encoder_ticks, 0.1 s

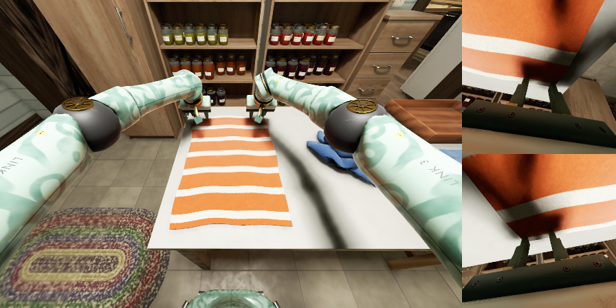R joints 101 1 -105 29 -110 65 -165, 783 -113 24, 48 1 -88, -1 100 1, 40. L joints 101 7 -102 38 100 -65 54, 779 134 23, 48 -1 -88, 0 100 -2, 40. Torso joints 216. Base. Head 0 49. Camera 200 0 426, 66 0 -75, 0 -100 0
3199,2060,848,2378,795,2784,172,40,3199,2132,883,2478,3189,1307,2664,40,216,0,0,2048,2050,2601

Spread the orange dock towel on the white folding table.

3194,2059,848,2376,794,2780,174,40,3194,2132,883,2477,3185,1312,2663,40,216,0,0,2048,2050,2601
